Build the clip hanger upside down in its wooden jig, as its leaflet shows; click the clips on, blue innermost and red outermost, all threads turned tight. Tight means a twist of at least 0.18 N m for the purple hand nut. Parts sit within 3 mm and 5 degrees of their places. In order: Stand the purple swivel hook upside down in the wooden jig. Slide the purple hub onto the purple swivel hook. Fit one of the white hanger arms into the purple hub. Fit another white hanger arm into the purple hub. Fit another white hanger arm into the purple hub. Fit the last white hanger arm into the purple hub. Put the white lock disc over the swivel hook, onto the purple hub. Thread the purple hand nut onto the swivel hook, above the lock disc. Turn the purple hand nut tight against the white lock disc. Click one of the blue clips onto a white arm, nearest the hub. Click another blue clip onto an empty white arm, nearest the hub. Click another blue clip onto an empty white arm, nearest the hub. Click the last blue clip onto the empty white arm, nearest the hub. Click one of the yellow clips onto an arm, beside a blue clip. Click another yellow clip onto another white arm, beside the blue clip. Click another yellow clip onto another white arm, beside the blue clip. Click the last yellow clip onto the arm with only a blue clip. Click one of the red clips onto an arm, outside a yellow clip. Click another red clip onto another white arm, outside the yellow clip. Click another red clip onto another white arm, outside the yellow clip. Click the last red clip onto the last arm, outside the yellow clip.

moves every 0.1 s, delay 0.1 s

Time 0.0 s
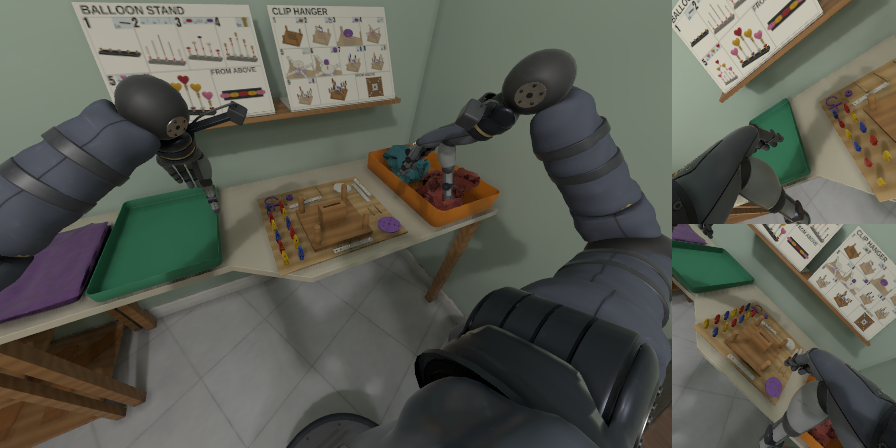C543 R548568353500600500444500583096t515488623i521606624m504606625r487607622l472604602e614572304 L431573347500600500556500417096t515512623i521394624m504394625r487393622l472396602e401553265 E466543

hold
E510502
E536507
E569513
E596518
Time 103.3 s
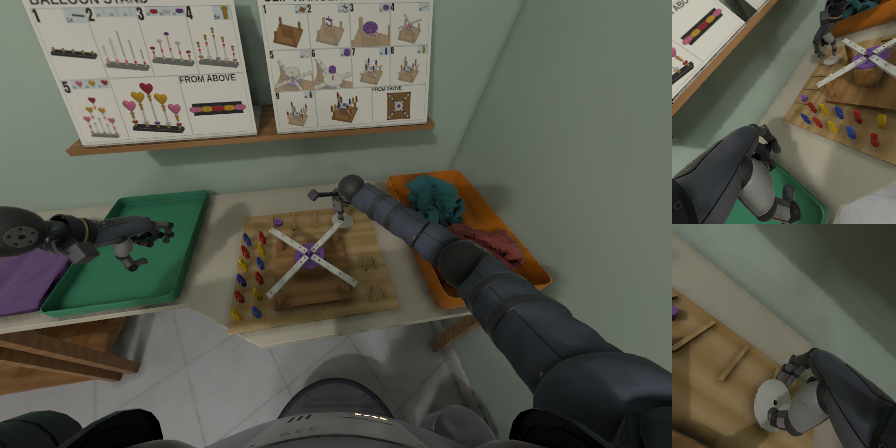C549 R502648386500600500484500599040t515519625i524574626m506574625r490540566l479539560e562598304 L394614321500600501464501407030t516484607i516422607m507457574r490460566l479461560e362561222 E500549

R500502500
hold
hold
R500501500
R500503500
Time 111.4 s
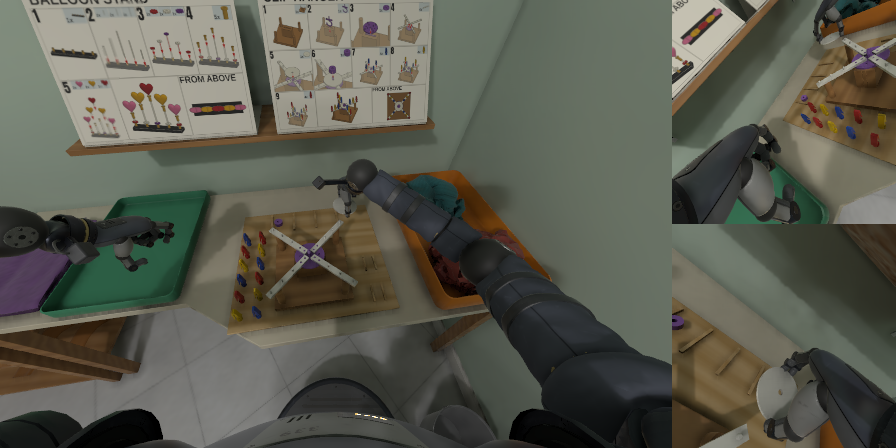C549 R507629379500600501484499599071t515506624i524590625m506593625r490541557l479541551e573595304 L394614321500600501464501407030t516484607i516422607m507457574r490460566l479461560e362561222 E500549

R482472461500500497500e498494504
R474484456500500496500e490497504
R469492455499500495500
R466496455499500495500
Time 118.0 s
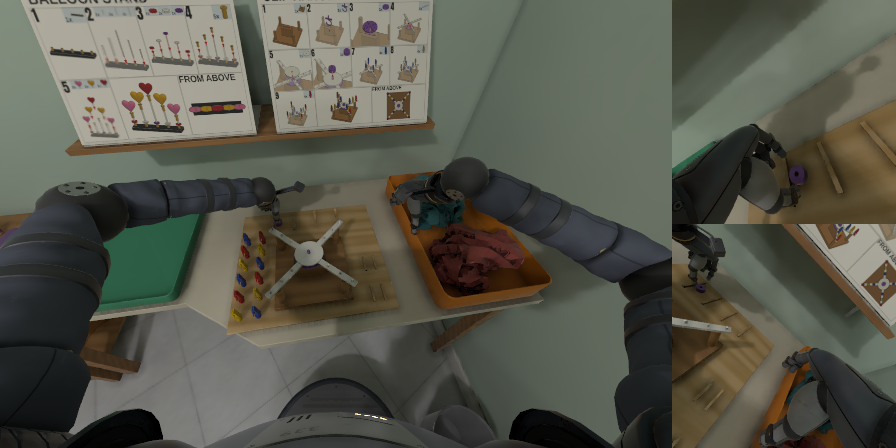C549 R548611351503600501472500596092t515493624i524601625m506600625r490540566l479540560e618577284 L446647384500600500532500405028t515483624i515424625m507456574r490460566l479461559e406564305 E500549

R550489512500497502500
R544491510499498502500
R534493508500498501500
R519496505500499501500
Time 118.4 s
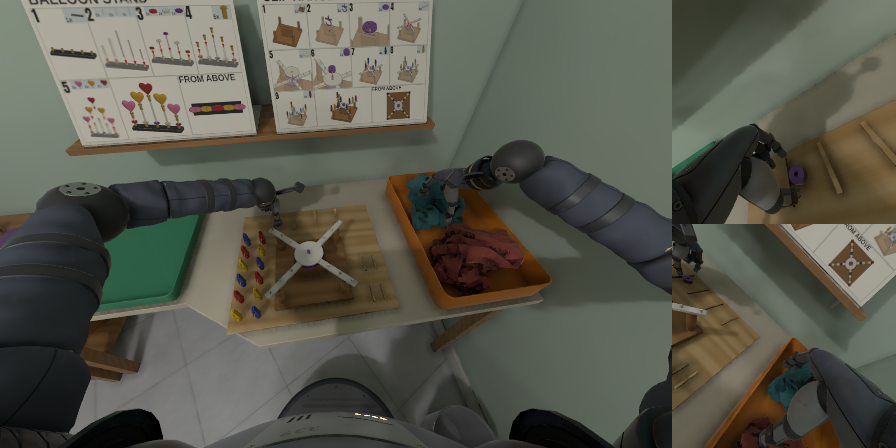C549 R567607356500600500468500595092t515493624i524601625m506600625r490540566l479540560e627571273 L446647384500600500532500405028t515483624i515424625m507456574r490460566l479461559e405564305 E500549

hold
hold
hold
L500508499500499501500
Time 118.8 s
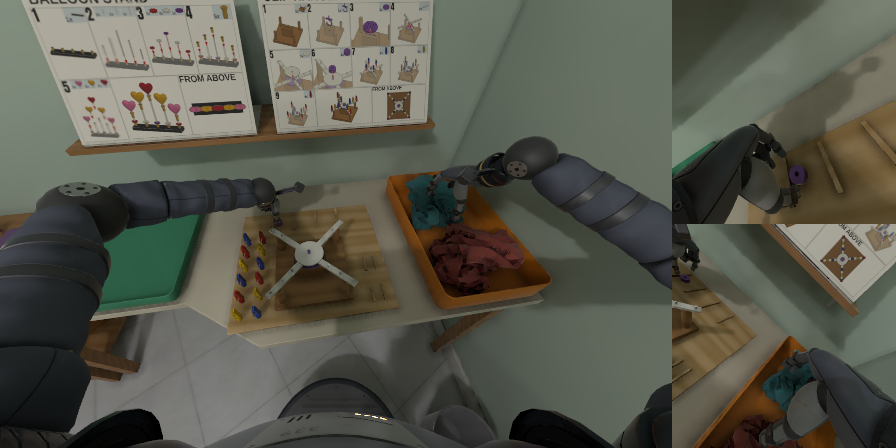C549 R571606357499600500467500595092t515493624i524601625m506600625r490540566l479540560e628571271 L446647384500600500532500405028t515483624i515424625m507456574r490460566l479461559e406564305 E500549

L500517499
L500521499
L499519500
L500511500
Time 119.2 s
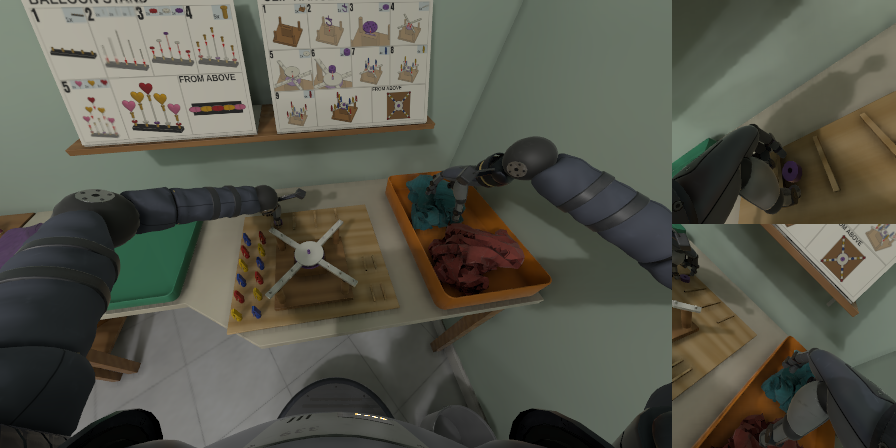C549 R571606357500600500468500595092t515493624i524601625m506600625r490540566l479540560e628571271 L446654384499600500533500406028t515483624i515424625m507456574r490460566l479461559e407568305 E500549

hold
hold
hold
L500501500t500496500i500505500
Lt500495500
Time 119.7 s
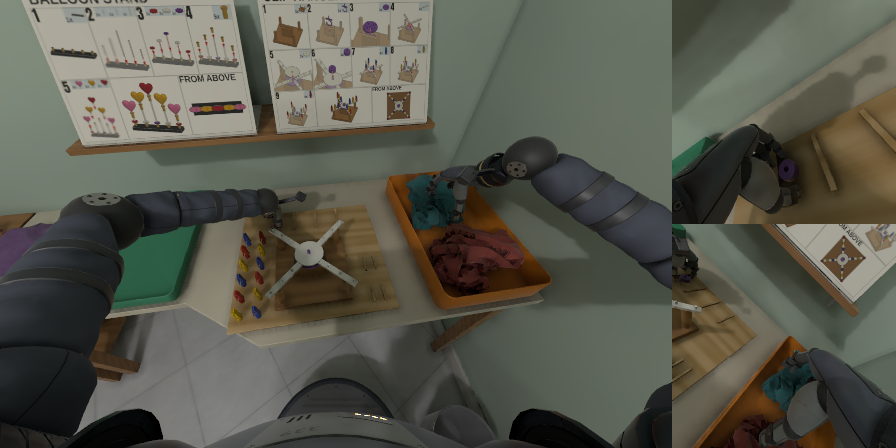C549 R571606357500600500468500595092t515493624i524601625m506600625r490540566l479540560e628571272 L446656384499600500533500406028t515483624i515424625m507456574r490460566l479461559e408570305 E500549

Lt500495500i500506500
Lt500496500i500506500
Lt500496500i500506500
Lt500496500i500507500
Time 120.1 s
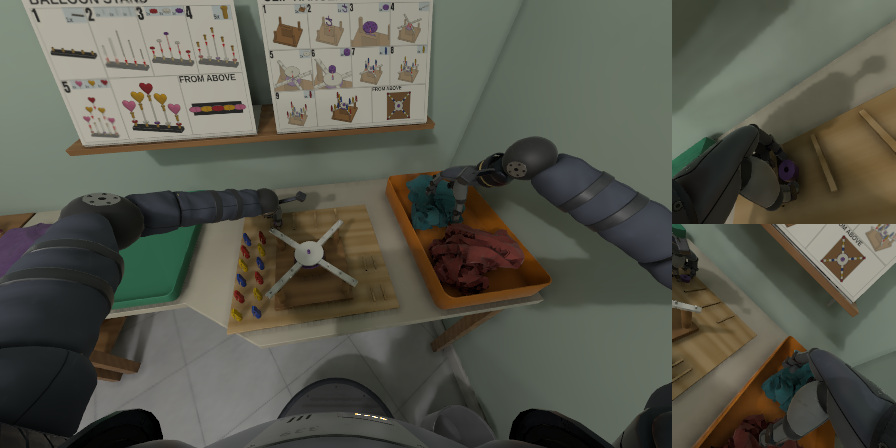C549 R571606357500600500468500595092t515493624i524601625m506600625r490540566l479540560e628571272 L446656384499600501533501406020t515478624i515429626m507456574r490460566l479461559e408570305 E500549

L500501499499500500500t500496500i501507500
Lt500496500i501508499
Lt500496500i501508499
Lt500496499i501507498r500500499
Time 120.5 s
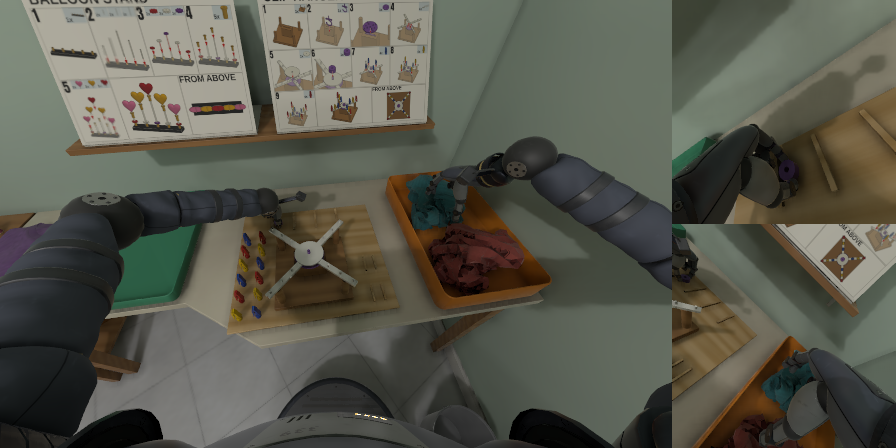C549 R571606357500600500468500595092t515493624i524601625m506600625r490540566l479540560e628571272 L446656384499600500533500406015t515475625i515434626m507456574r490460566l479461559e408570305 E500549

Lt501490498i502512497m500500497r500500497l500499498
Lt501485496i502516495l501500497
L500500500m500500497r500500497l501500497
L500493500t501484496m500500497r500500497l501499498e499493501
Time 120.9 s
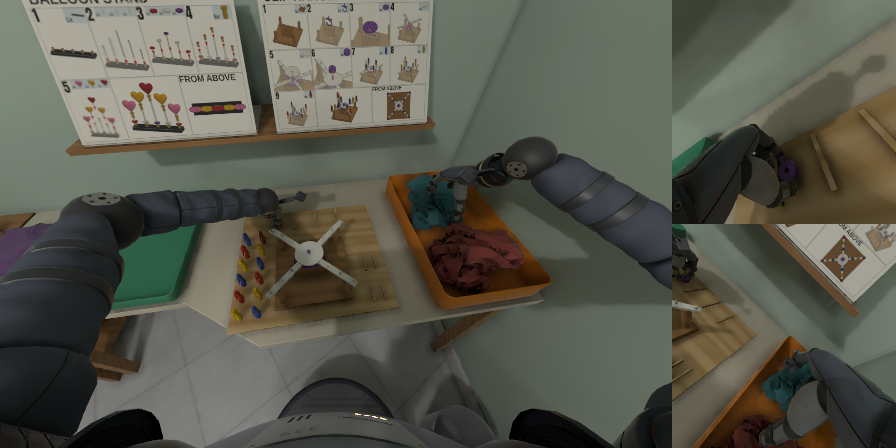C549 R571606357500600500468500595092t515493624i524601625m506600625r490540566l479540560e628571271 L446656384499600500533500406013t515474624i515436626m507456572r490460563l479461557e408570305 E500549

Re501496500 L500482500t502485496m500500497r500500497l500500498e496486500
L500468499m500500497r500500497l500500498e491480498
L504460494e489476497
R500500499 L513463481m500500497r500499497l500499498
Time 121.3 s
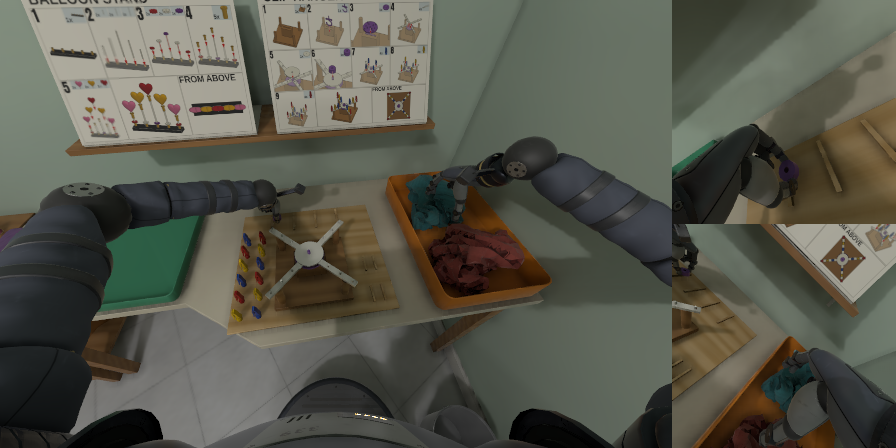C549 R571607357500600500467500595092t515493624i524601625m506600625r490540566l479540560e628570271 L446646383500600500533500406013t515473624i515436626m507456568r490460560l479461554e406565305 E500549

L523470467
L528475460m500500497l500499498
L530479457m500500497r499499499e497487499
L531481456e502488501
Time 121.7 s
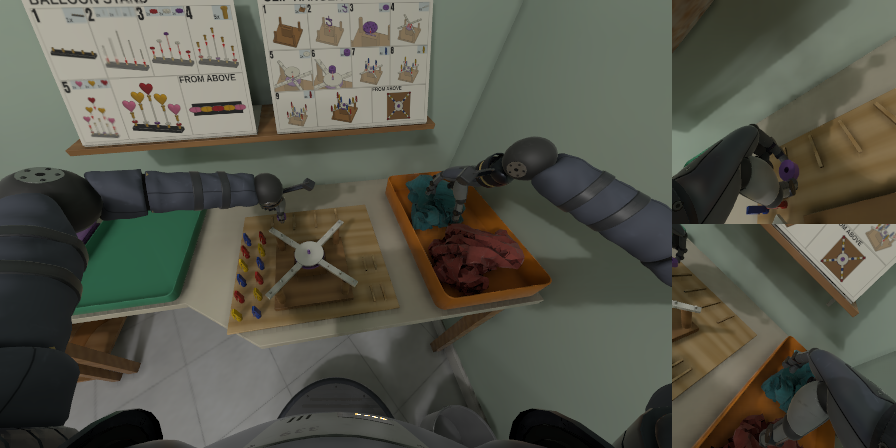C549 R571606357500600500468500595092t515493624i524601625m506600625r490540566l479540560e628570271 L456633369500600500533500406013t515473624i515436626m507456565r490459558l479460552e402557303 E500549

Re500500500 L531481456e505489503
L531481456m500499499r500499499l500499499e507491504
L531482456e511492506
L532481456499501499500e517489508
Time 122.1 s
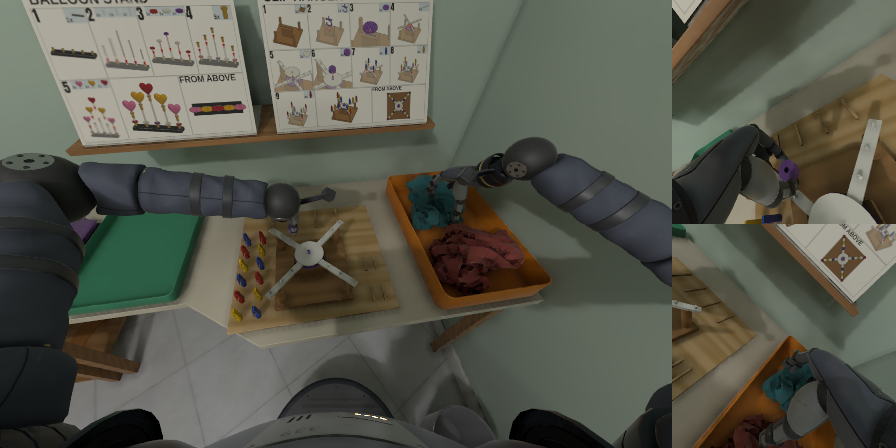C549 R571606357500600500468500595092t515493624i524601625m506600625r490540566l479540560e628570271 L469625350500600500533501406013t515473624i515436626m507455563r490458557l478459551e403552304 E500549

L530484458r500498499
L521500470499500500500
L511516485
L504514495
